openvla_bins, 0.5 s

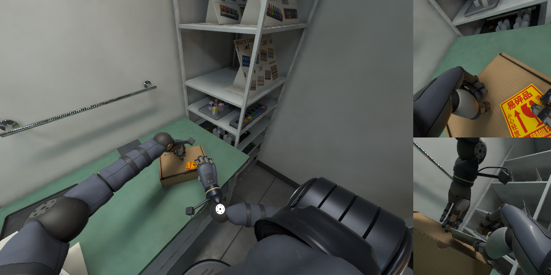R -40 126 638, -31 -18 93, -13 -96 -23, 18, tips 15 29 124, 20 62 127, 5 62 125, -13 61 122, -28 63 110. L -124 99 714, 12 77 63, -1 63 -78, 12, tips 14 -33 124, 21 -62 126, 4 -59 124, -13 -61 122, -28 -63 110. Base. Head -34 42. Camera 1441, 0 -75 -67

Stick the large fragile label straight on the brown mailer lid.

209 100 110 128 129 129 56 128 128 128 128 128 127 128 128 128 128 128 128 128 129 128 128 128 128 128 128 128 37 128 128 128 128 129 128 128 127 129 128 128 128 128 128 128 128 128 128 128 128
